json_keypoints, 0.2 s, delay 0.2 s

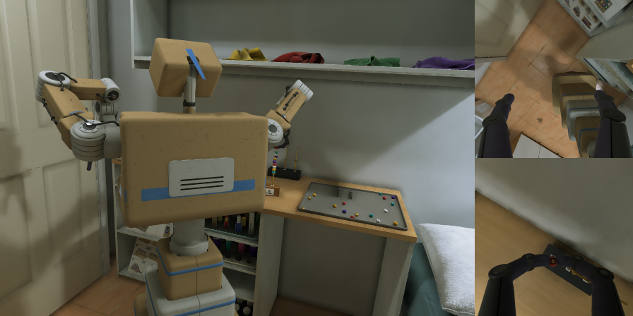R 514 -623 149, 46 -12 -88, -25 -97 0, 8, tips 0 -14 130, 0 11 131. L 409 216 137, 0 0 -100, 0 -100 0, 126, tips 0 75 146, 0 -74 147. Base. Camera -936 276 521, 88 -41 -25, -41 -91 5
{"right": {"points": [458.4, -608.4, 253.9, 517.7, -609.3, 148.6, 510.5, -636.7, 148.6], "thumb": [0.0, -14.0, 129.8], "index": [0.0, 11.0, 130.6]}, "left": {"points": [409.0, 216.3, 256.6, 408.9, 143.3, 136.6, 408.8, 289.4, 136.7], "thumb": [0.0, 74.6, 146.0], "index": [0.0, -74.0, 146.6]}, "base": [0.0, 0.0, 0.000]}

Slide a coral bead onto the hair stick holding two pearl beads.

{"right": {"points": [458.5, -608.5, 253.4, 518.7, -605.8, 148.1, 509.6, -640.4, 148.1], "thumb": [0.0, -18.5, 129.3], "index": [0.0, 15.8, 130.1]}, "left": {"points": [408.9, 216.2, 256.6, 408.8, 143.2, 136.6, 408.8, 289.3, 136.7]}, "base": [0.2, 0.1, 0.000]}
